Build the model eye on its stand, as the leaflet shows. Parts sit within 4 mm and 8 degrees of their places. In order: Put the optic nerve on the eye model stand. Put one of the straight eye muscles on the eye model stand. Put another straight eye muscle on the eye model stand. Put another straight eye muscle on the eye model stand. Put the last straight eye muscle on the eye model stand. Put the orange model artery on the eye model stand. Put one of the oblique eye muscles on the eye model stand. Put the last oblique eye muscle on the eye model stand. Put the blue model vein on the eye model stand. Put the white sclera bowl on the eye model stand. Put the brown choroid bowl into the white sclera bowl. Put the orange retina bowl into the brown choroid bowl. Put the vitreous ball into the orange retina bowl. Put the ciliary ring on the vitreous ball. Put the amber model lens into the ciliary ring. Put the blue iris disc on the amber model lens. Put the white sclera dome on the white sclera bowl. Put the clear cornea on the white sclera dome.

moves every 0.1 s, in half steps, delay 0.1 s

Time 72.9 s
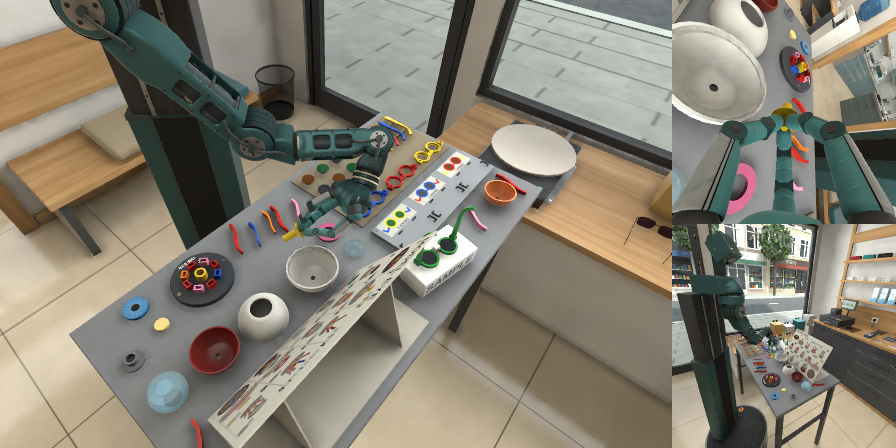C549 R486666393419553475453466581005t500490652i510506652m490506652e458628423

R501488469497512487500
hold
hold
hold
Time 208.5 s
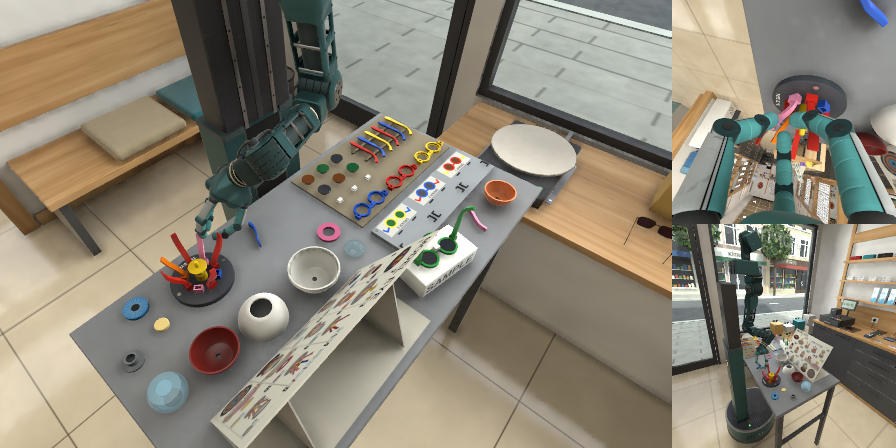C549 R437665395452580465548491413017t500483652i514508652m485509652e491618463

R549468494466534460500
R548476461456540452500
R554486433453540455500
R568504418456540460500
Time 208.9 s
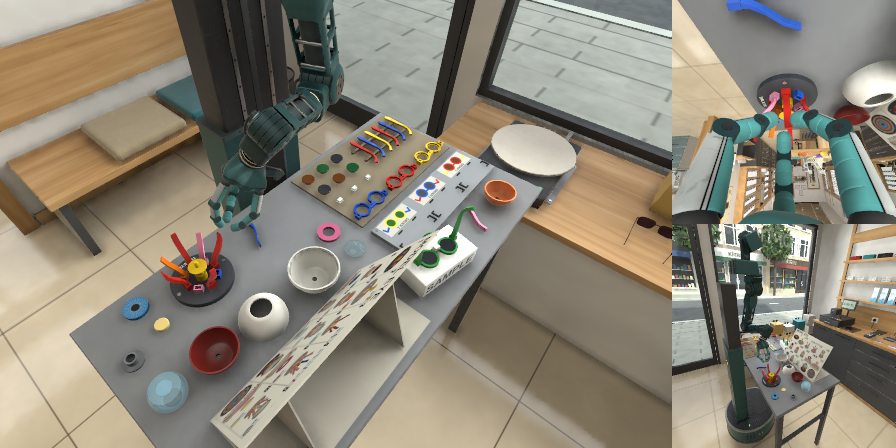C549 R447660390464581454521459411018t500483652i515509653m485509652e492619461

R583520416464542464500
R596528428474544465500
R608528445484542465500
R616520466492540467500
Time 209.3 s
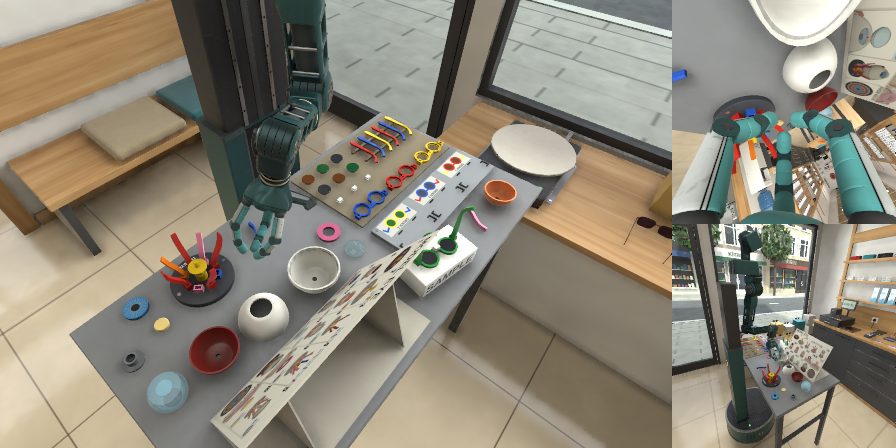C549 R468665373469578446476439425018t500483652i515509653m485509652e484621455

R624510487498540468500
R625502510503534469500
R623498529509528470500
R617500545514520471500
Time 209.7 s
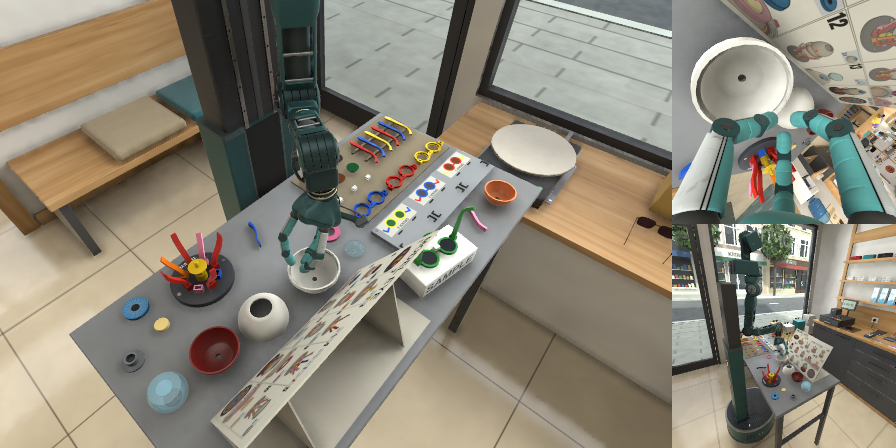C549 R494666374473585456446448434018t500483652i515509653m485509652e479622449

R613502557517512474500
R606504569517508479500
R600506575518506481500
R598506579516504484500
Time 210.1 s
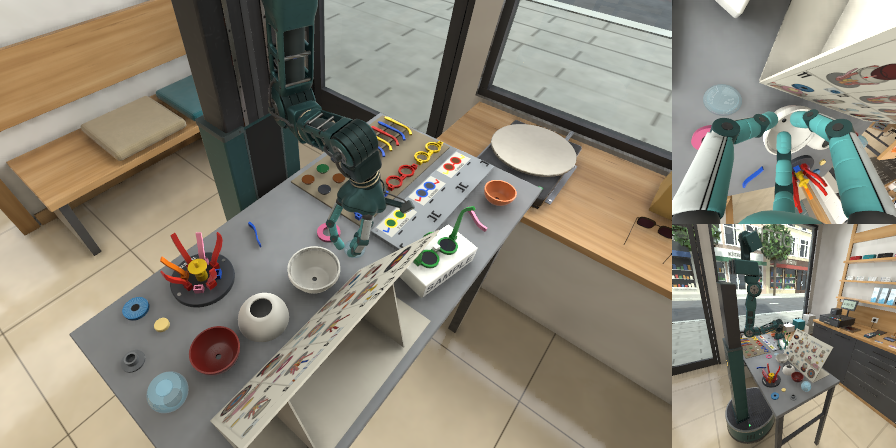C549 R515667387482593466435463433018t500483652i515509653m485509652e476622446

R598504581512504485500
R599504583510508486500
R599504583509510484500
R602504576511514483500
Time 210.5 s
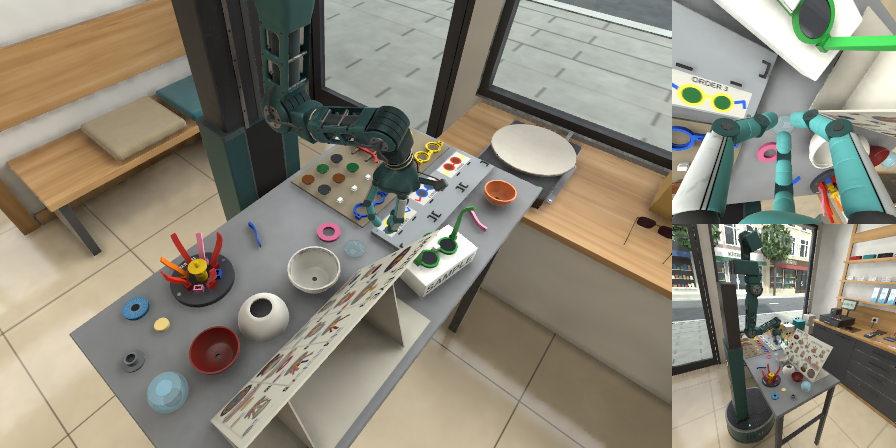C549 R535667404490596475429475434018t500483652i515509653m485509652e475623441

R607504570512518485500
R615502558516526487500
R620504543519534489500
R625512529519542489500
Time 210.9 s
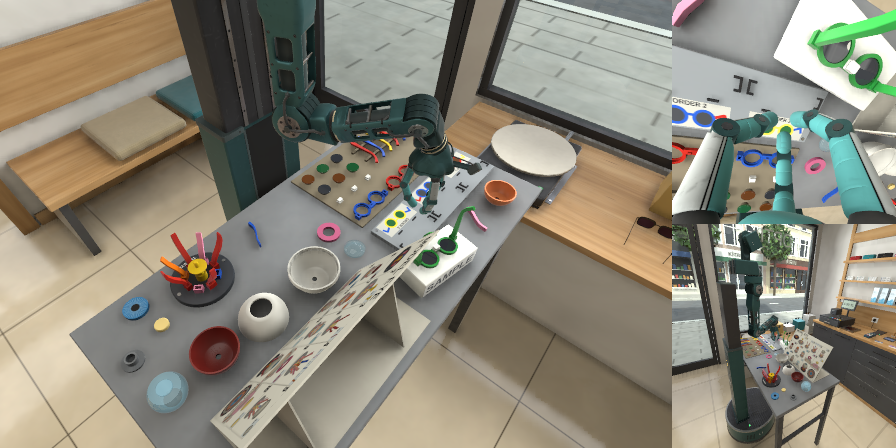C549 R561668419495599487416489447018t500483652i515509653m485509652e487623435

R624522520516546492500
R610532518514544493500
R592540515512540492500
R564544513506530491500
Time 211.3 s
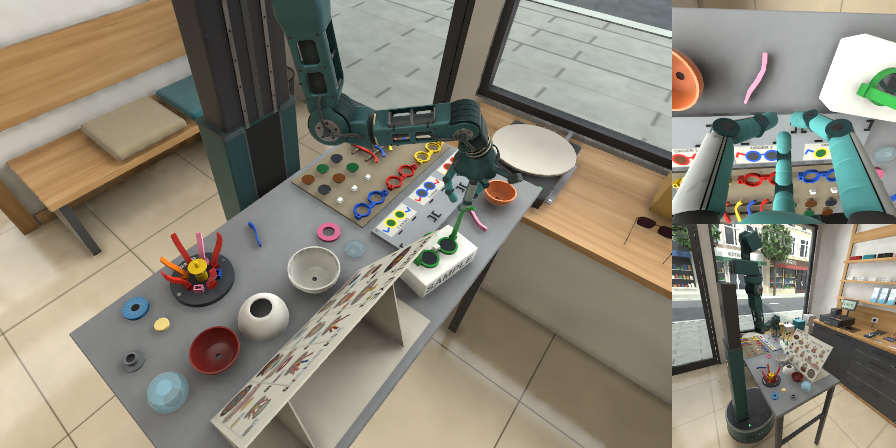C549 R585675424497600499403497475018t500483652i515509653m485509652e504621432

R539540508503518493500
R518526502
hold
R500502500499502498500
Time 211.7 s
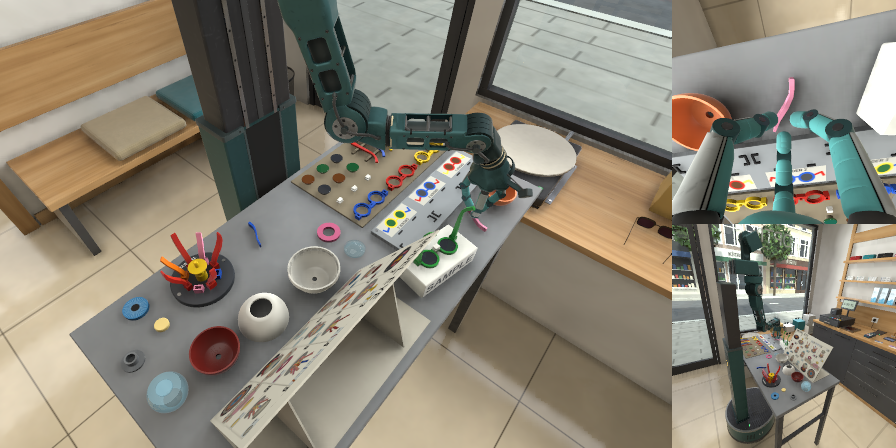C549 R590681425499600500401499483018t500483652i515509653m485509652e508620432

hold
hold
R501506497500496500500
R501514497500494500500
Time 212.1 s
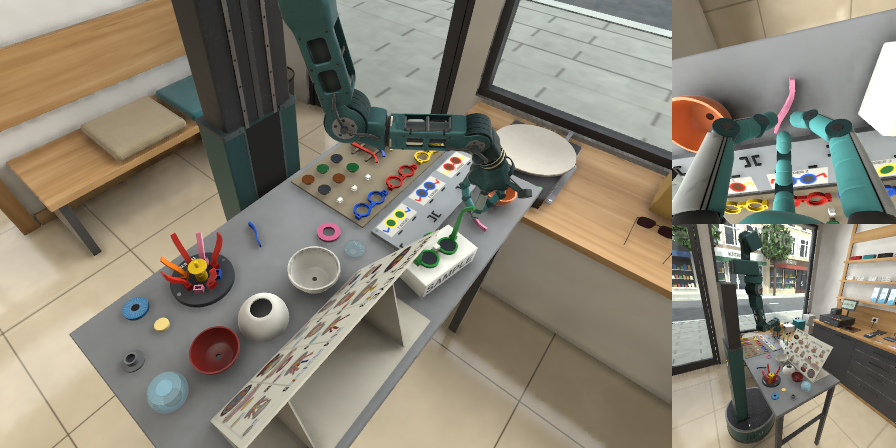C549 R590681425500600500401500484018t500483652i515509653m485509652e507620432

R501520497
R499520498
R500518500
R500514500
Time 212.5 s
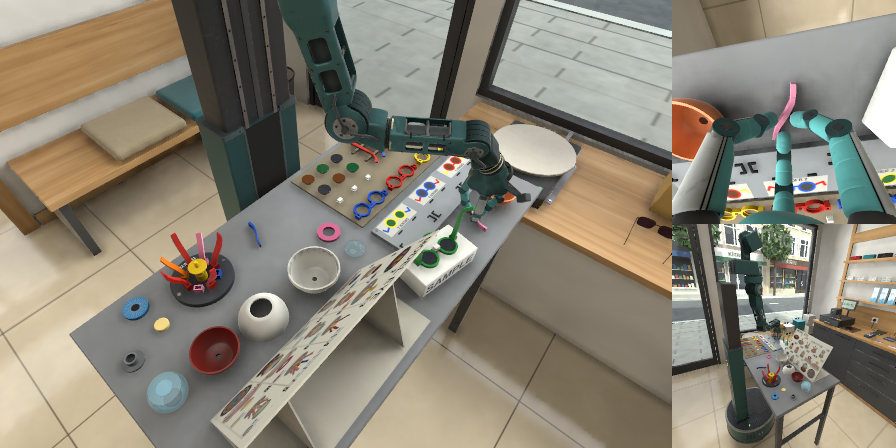C549 R590685425500600500402500481018t500483652i515509653m485509652e508620432

R500508500
R500506500
hold
hold
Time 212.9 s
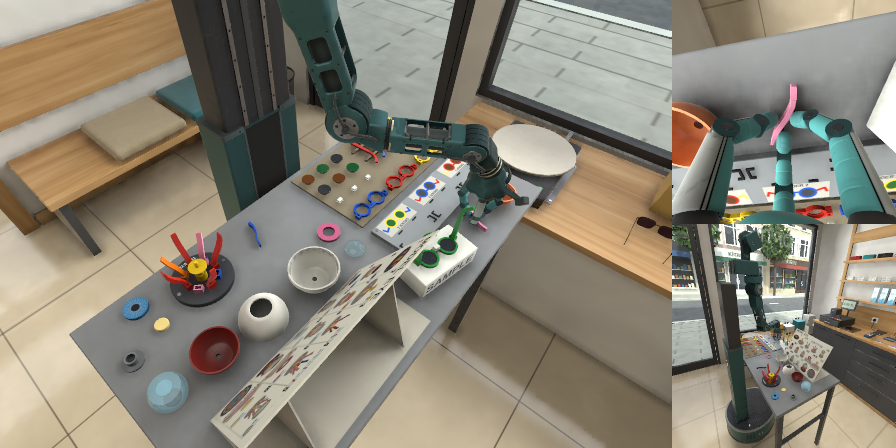C549 R590686425500600500402500481018t500483652i515508652m485509652e508620432

Rt500502500i498499500m501499500
Rt500505500i496498500m503498500
hold
Rt500505500i496497500m503498500
Rt500499500i500500499m504498500
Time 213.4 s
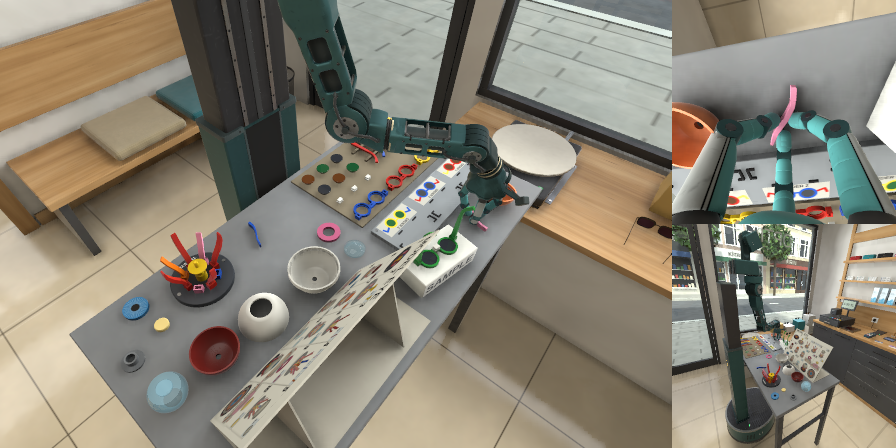C549 R590686425500600500402500481013t500486653i513507653m487508652e508620432

Ri500500499m504498500
Rm505497500
Rt500504499i496498499m502499499
Rt500508497i492495497m505497497
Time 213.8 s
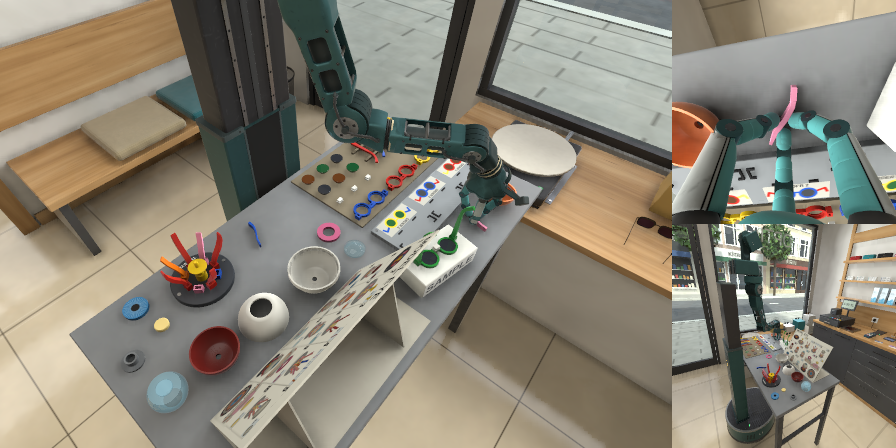C549 R590686425500600500402500481011t500485653i512507652m490506653e508620432

Rt500511495i489493494m508495494
R499502498m509495494
R499494498i492495495m508495495
R499484498i494496497m507495496
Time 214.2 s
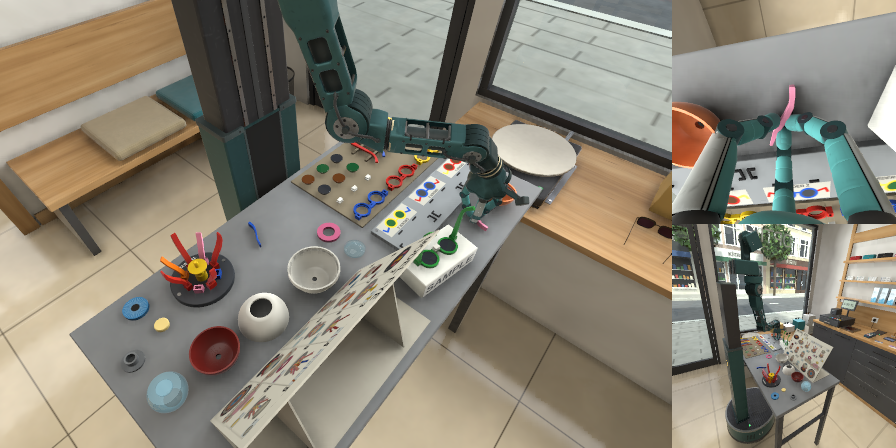C549 R590686425500600500402500481006t500486652i509505651m492505651e508620432

R500472500i494496497m506495496
R498468501i494495496m506495496
R498478501i494495496m506495496
R500492500i495495496m506495496
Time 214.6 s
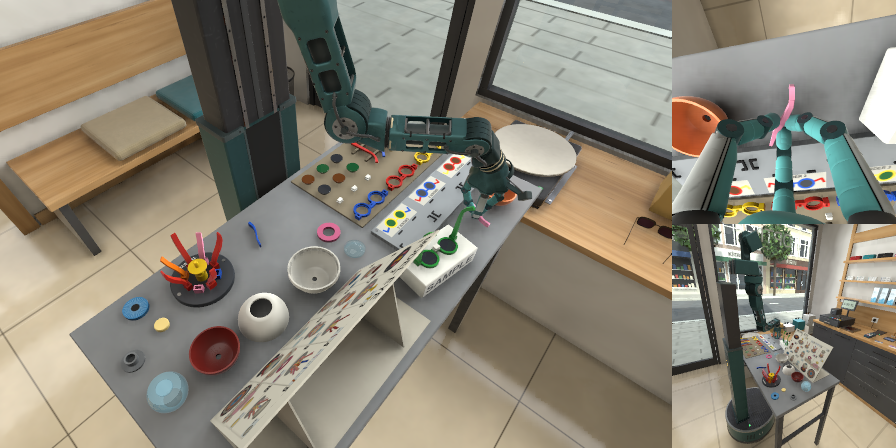C549 R590681425500600500402500481006t500486652i509505651m492505651e507620432

Ri495495496m505494496
Ri495495496m505494496
R499496498i495494497m505494496
R489478491501504497500i495494497m505494496
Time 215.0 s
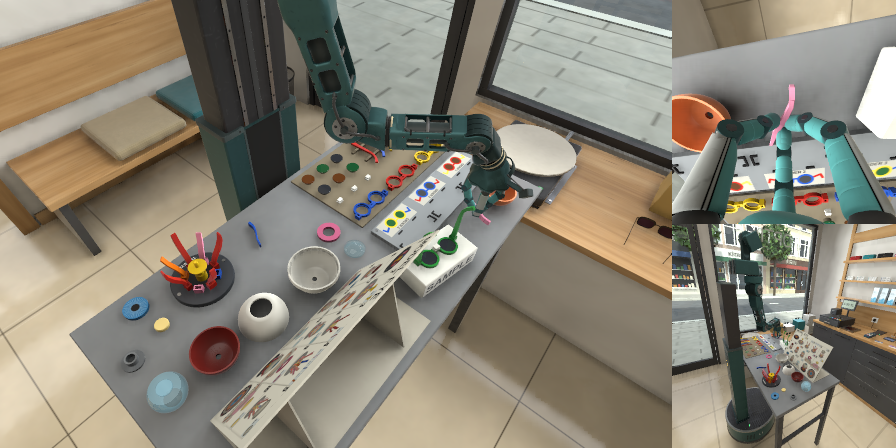C549 R590680425500600500402500481006t500486652i509505651m492505651e507620432

R474458479501508494500i495494497m505493496
R451440473498514497500i495494496m504493496
R429434473493516497500i496494497m504493497
R408446477484518501500i496494497m504493497
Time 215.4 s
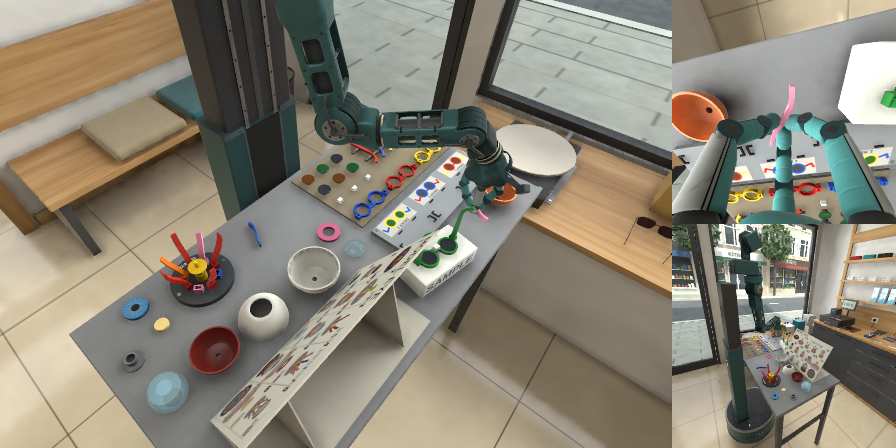C549 R580669420503600498401503490006t500486652i509505651m492505651e497622433

R392462483478518507500t500511495i496494497m504493497
R386474477478522510500i496494497m504493497
R386482463482526512500i496494497m504493496
R393484448493530512500i496494497m504492497
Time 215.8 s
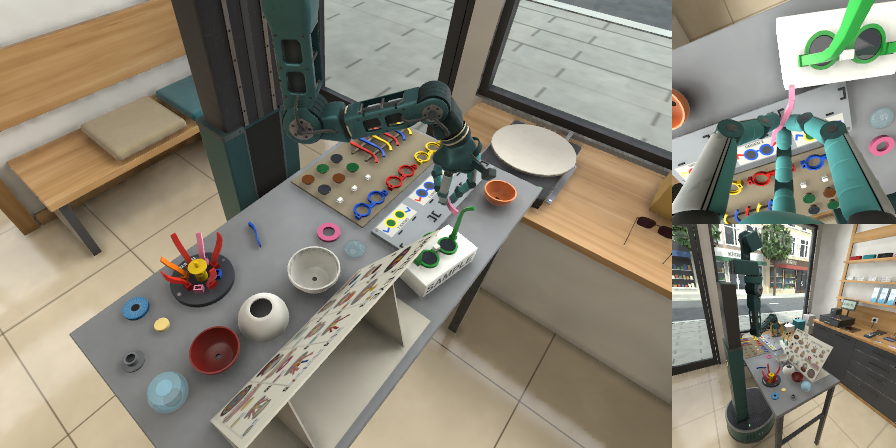C549 R557662414497599483400498506006t500486653i509505651m491505651e479623437

R400482437507534510500i496494497m503492497
R408484434514538507500i497494497m503492497
R413486435517536503500i497494497m503492496
R416494438517534503500i497493497m503492496
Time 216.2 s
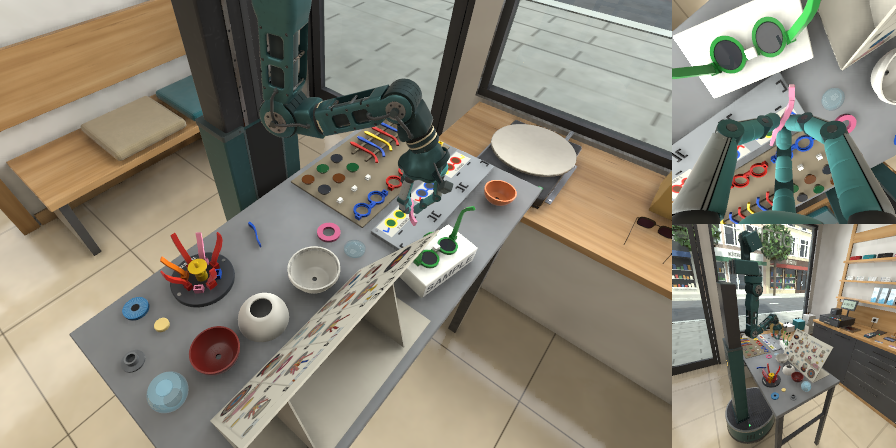C549 R539659402490599492404492528006t500486653i509505651m491505651e473622442

R417500440515530504500i497493498m503492497
R413508445512526504500i497493497m503492497
R411514449509520503500i497493497m503492497
R407518458507514500500i497493497m503492497
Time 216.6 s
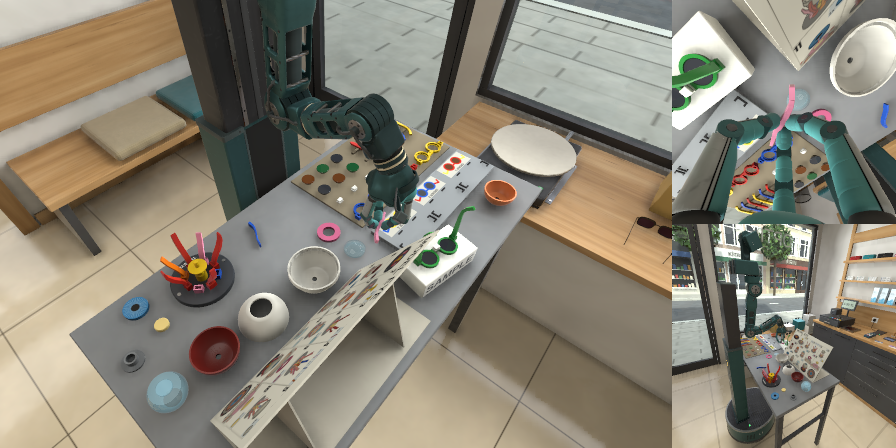C549 R518659389488599506413487548006t500486653i509505651m491505651e477622447

R408516467503510498500i498493497m503493497
R411516478499508496500i498493497m503493497
R411518482497506495500i498493497m503493497
R410518488494506494500i498493497m503493497
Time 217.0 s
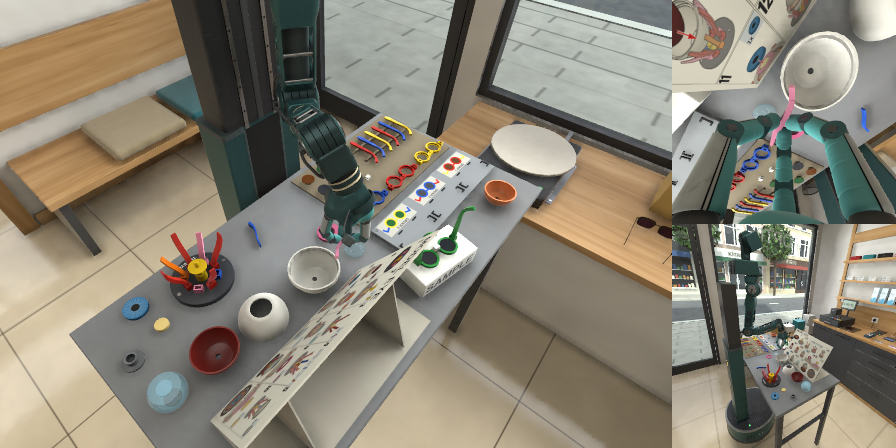C549 R501663384492599508416489553006t500486653i509505651m491505651e482622452

R410516491492508496500i498493497m503493497
R407518495492508498500i498493498m503493497
R403522495492508498500i498493498m503493497
R397530494493506500500i498493498m503493497
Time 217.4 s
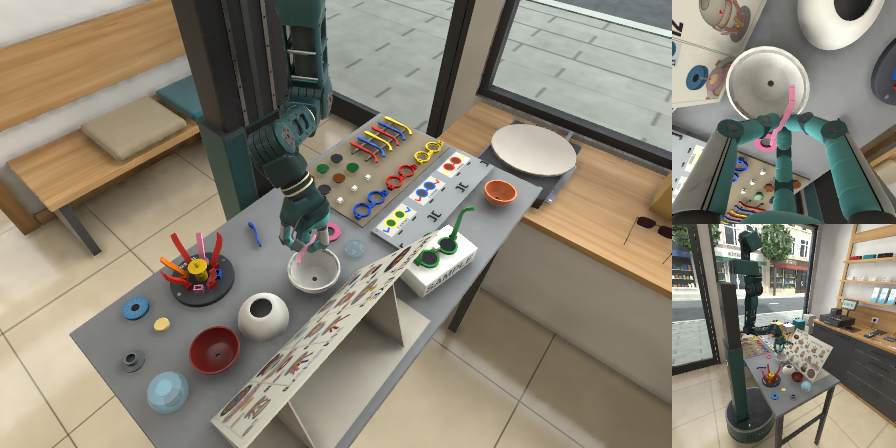C549 R481666382496600503418495558006t500486653i509505651m491505651e489622451

R394536489494504499500t500511494i498493497m503493497
R406542478496498498500i498493497m503493497
R425546471499494498500i498493497m503493497
R452546475502494499500i498493498m503493497
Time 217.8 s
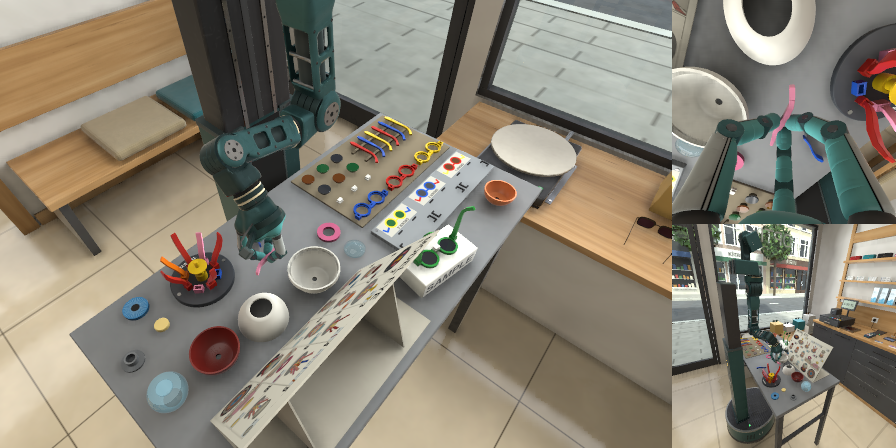C549 R459676378499600499418500558006t500486652i509505651m491505651e487623440

R473542482i498493498m503493497
R490526492500500500500i498493498m503493497
Ri498493498m503493497
Ri498493498m503493497
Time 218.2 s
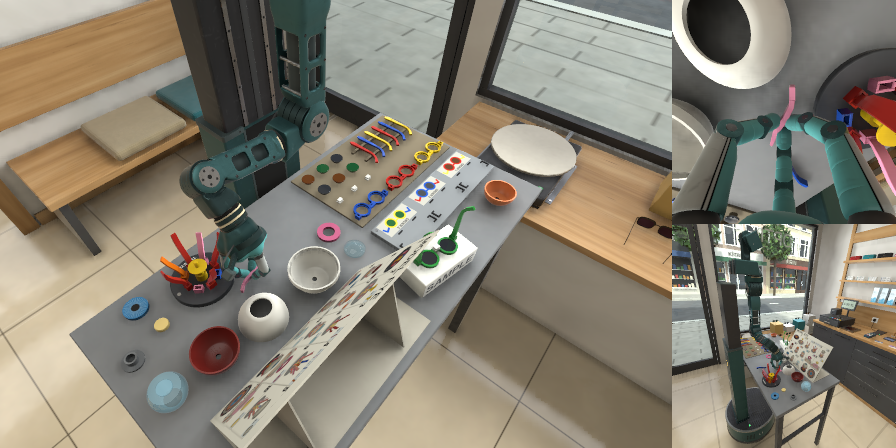C549 R456682376500600500418500557006t500486652i509505651m491505651e484623436

Ri498493498m503493497
Ri498493497m503493497
R499508498i498493497m503493497
R500518500i498493497m503493497
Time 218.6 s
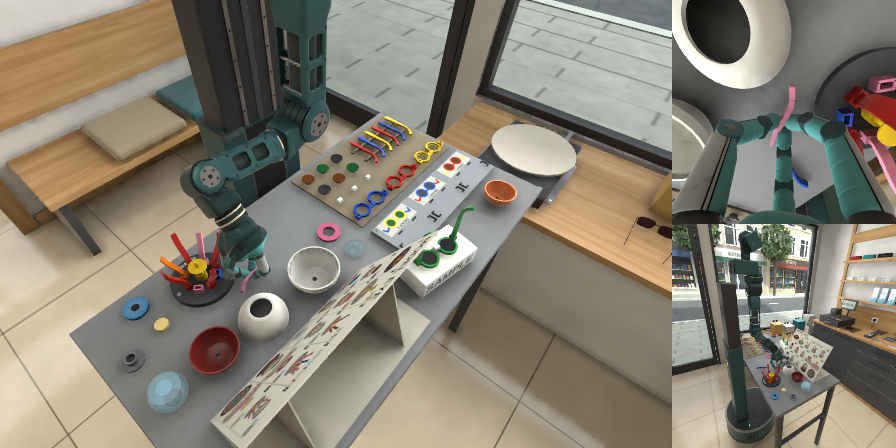C549 R456683376500600500418500557006t500486652i509505651m491505651e484623436

R500518500i498493498m503493497
R500514500i498493498m503493497
R500508500i498493498m503493497
R500506500i498493498m503493497
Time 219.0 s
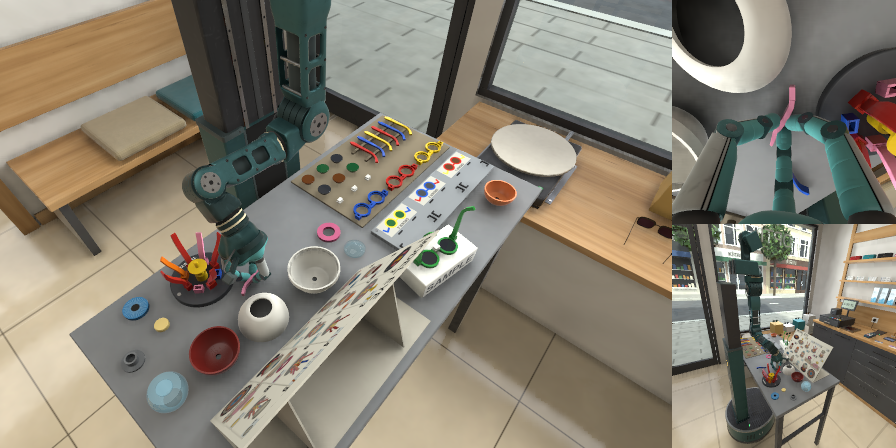C549 R456686376500600500418500557006t500486652i509505651m491505651e484623436

R500504500t500512494i498493497m503493497
Ri498493497m503493497
Ri498493497m503493497
Ri498493498m503493497
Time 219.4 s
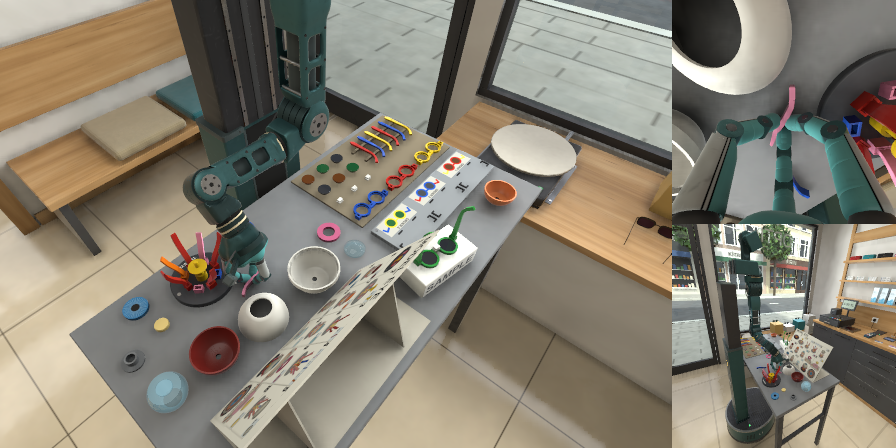C549 R456686376500600500418500557006t500487652i509505651m491505651e484623436

Rt500509496i498495499m503495498
Rt500503499i499498500m501498500
Rt500499500i501500500m499500500
Rm499501500
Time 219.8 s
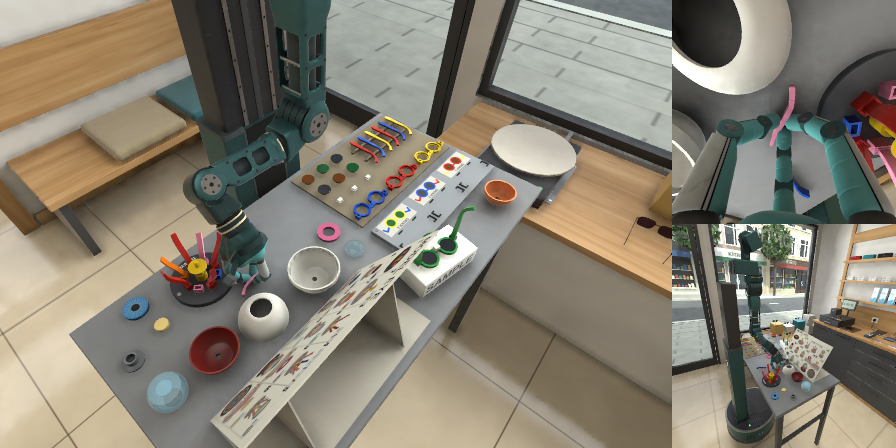C549 R456686376500600500418500557008t500485653i509505651m491505652e484623436

Rt500499499i502501499m498501499
Rt500498500i503502500m497501500
Rt500498499i503502500m497502500
hold
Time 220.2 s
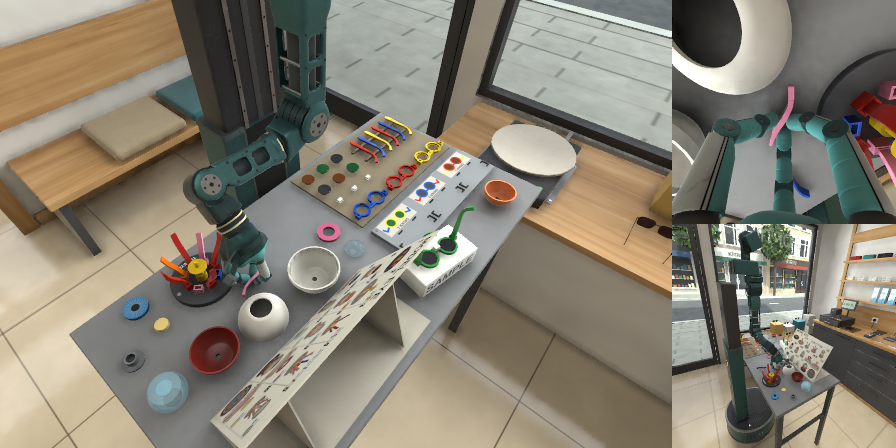C549 R456686376500600500418500557013t500483653i512507651m488507651e484623436

Ri502501501m497502501
Ri502501501
Rt500500501i502501501m498501501
Ri502501501
Rm499501500
R500498500
R500490500
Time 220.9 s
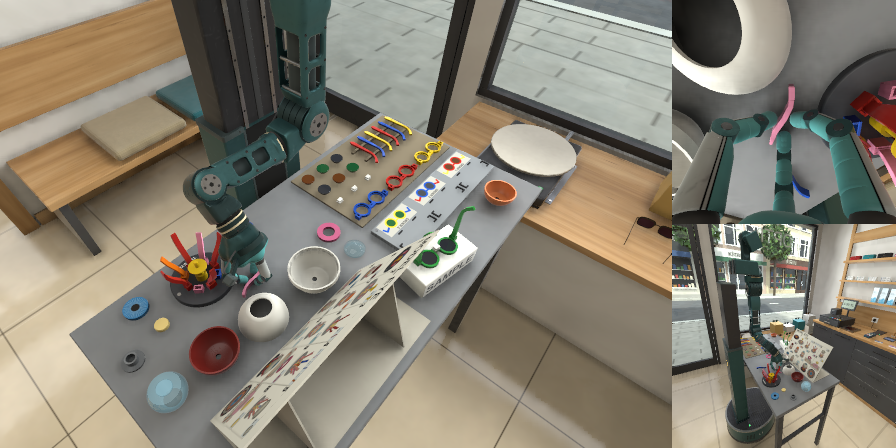C549 R456686376500600500418500557019t500482653i515509652m485509652e484623436

R501480502498498501500
R508470509493494504500
R514466517488486511500
R512474521477474520500
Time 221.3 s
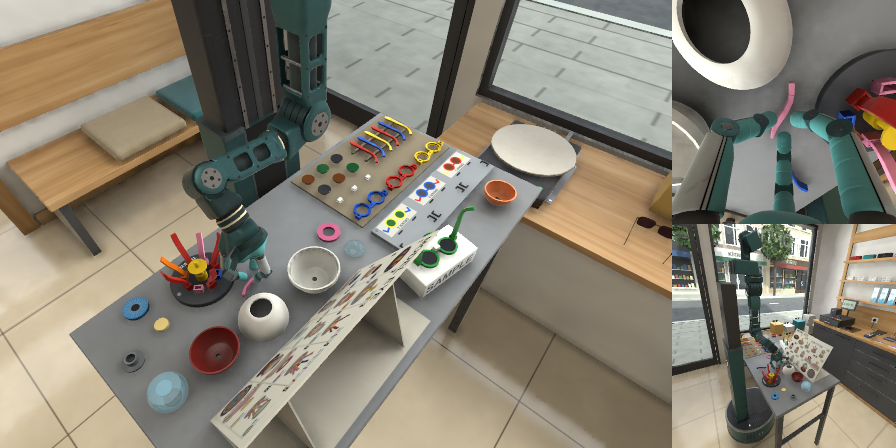C549 R457680377496600495415499553019t500482653i515509652m485509652e487623440

R504486521467462529500
R501492519463456534500
R500494514463456534500
R498496511464456536500
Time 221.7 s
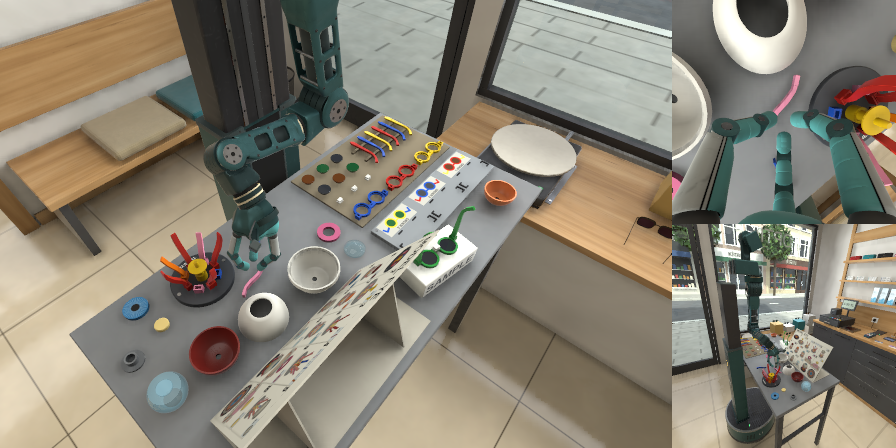C549 R457678380481593470405490530019t500482653i515509653m485509652e499621451

R498496508465458538500
R505498504470462534500
R511502502474468529500
R514514500482478519500
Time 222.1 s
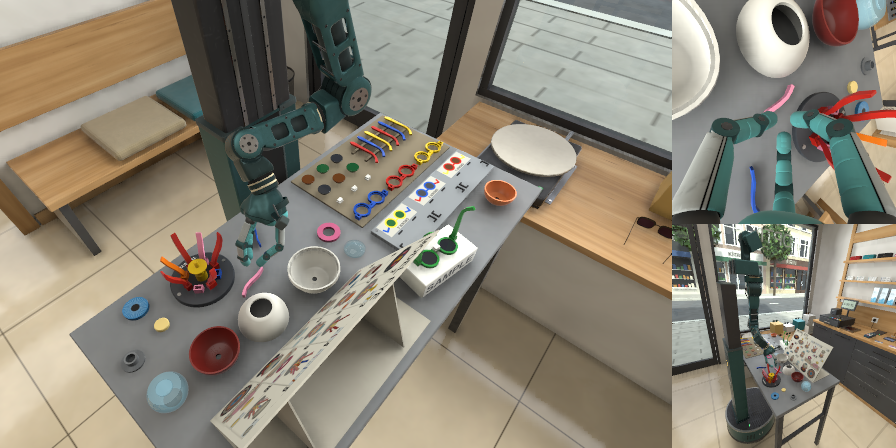C549 R458677381472575440405468505019t500482653i515509653m485509652e510617455

R515522497488486511500
R509518496493492504500
hold
R500500500
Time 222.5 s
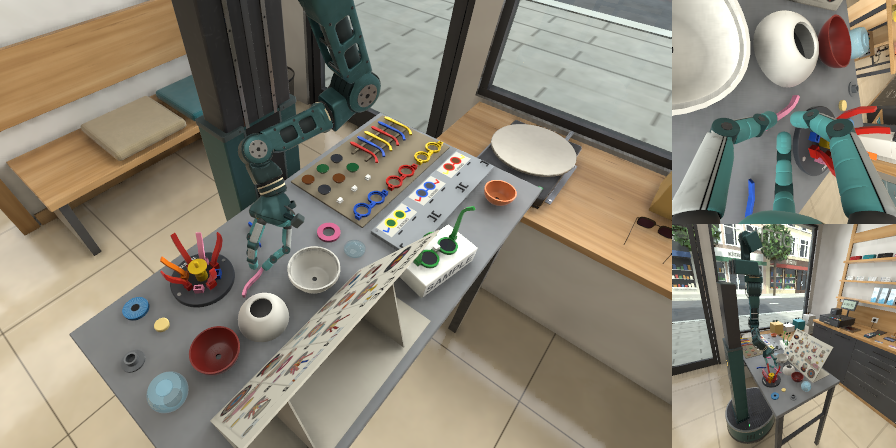C549 R460680380473569433407464501019t500482653i515509653m485509652e512616455

hold
hold
R500508500
R499514498
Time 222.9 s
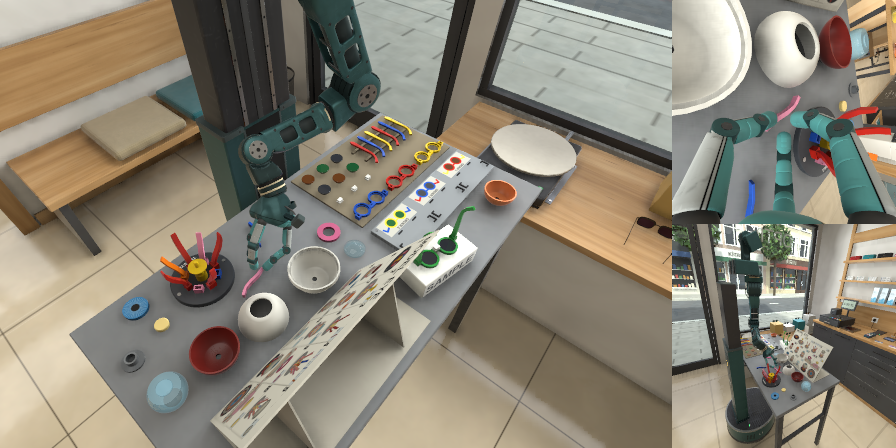C549 R460681380473569433407464501019t500482653i515509653m485509652e511616455

R499518498
R500520500
R500518500
R500514500
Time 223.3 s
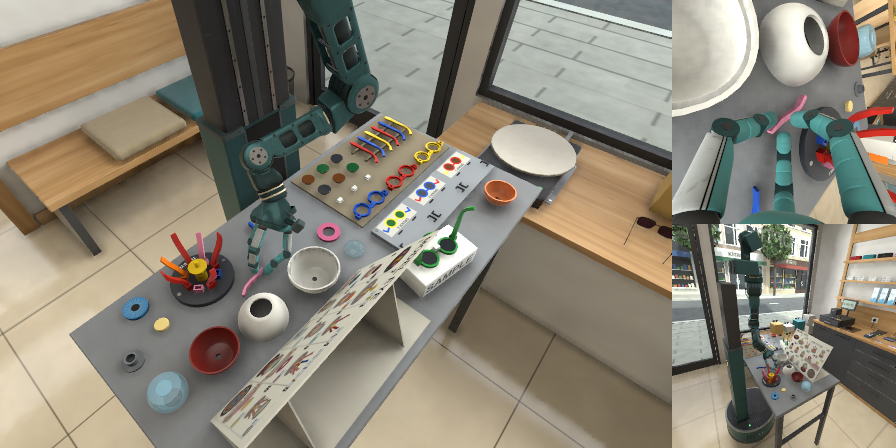C549 R460685380473569433407464501019t500482653i515509653m485509652e510617454

R500510500
R500508500t500499500
hold
Rt500497501
